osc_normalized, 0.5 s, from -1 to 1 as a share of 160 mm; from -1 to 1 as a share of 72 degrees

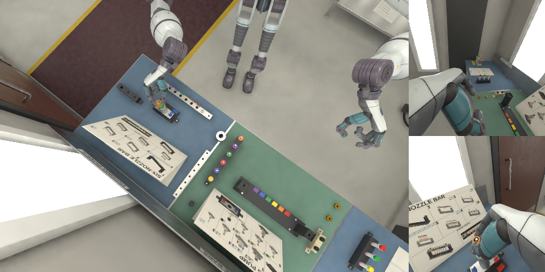R 702 -389 1028, 64 25 -73, 36 -93 0, 7, tips 22 39 154, 24 78 155, 9 56 79. L 732 405 1216, 60 -22 -77, -35 -94 0, 25, tips 24 -27 133, 25 -89 136, 9 -55 93. Base. Camera 990 -75 2014, -18 -6 -98, -25 97 -1

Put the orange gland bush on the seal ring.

[-0.001, 0.001, -0.189, 0.000, 0.000, 0.000, 1.00, -0.005, -0.032, 0.012, -0.005, 0.031, 0.012, 0.000, 0.000, 0.000, 0.000, 0.000, 0.000, 0.000, 0.000, 0.000, 0.59, 0.000, 0.000, 0.000, 0.000, 0.000, 0.000, 0.000, 0.000, 0.000, 0.000, 0.000, 0.000]
